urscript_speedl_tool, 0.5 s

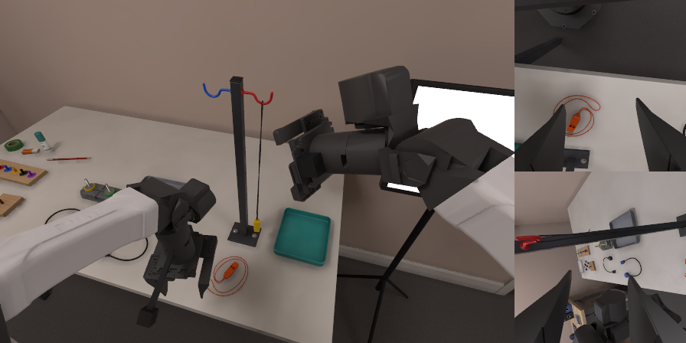R 66 293 389, -65 50 58, 31 86 -39, 60. L -154 566 245, 0 100 3, -100 -1 7, 75. Head 5 42. Camera 713, 0 68 74, 100 0 0

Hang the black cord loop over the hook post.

speedl(in_tool([-0.002, 0.011, -0.008, -0.08, 0.00, 0.01]), a=5) # right
rq_move(50) # right
speedl(in_tool([0.000, 0.000, 0.000, 0.00, 0.00, 0.00]), a=5) # left
rq_move(0) # left
set_head([0.00, 0.00])
